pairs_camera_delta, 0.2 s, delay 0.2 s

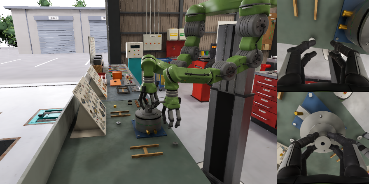R 58 88 1070, 1 96 27, 77 16 -61, 20, tips 19 -17 146, 18 18 145, -18 19 146, -18 -19 146. L 164 161 953, 1 96 27, -28 -26 92, 37, tips 19 27 146, 18 -26 147, -18 -26 147, -18 27 146. Base. Camera 519, -1 -96 -28

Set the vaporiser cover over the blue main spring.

R: position x=+0 y=+1 z=-1 grip=-15 thumb thumb_x=-2 thumb_y=+21 thumb_z=-9 index index_x=+2 index_y=-31 index_z=-16 middle middle_x=+2 middle_y=-34 middle_z=-17 ring ring_x=+2 ring_y=+32 ring_z=-16 | L: position x=+0 y=+0 z=+0 grip=+1 thumb thumb_x=+0 thumb_y=+0 thumb_z=+0 index index_x=+0 index_y=-1 index_z=+0 middle middle_x=+0 middle_y=+0 middle_z=+0 ring ring_x=+0 ring_y=+0 ring_z=+0 | base forward=+0 left=+0 turn_left=+0.0
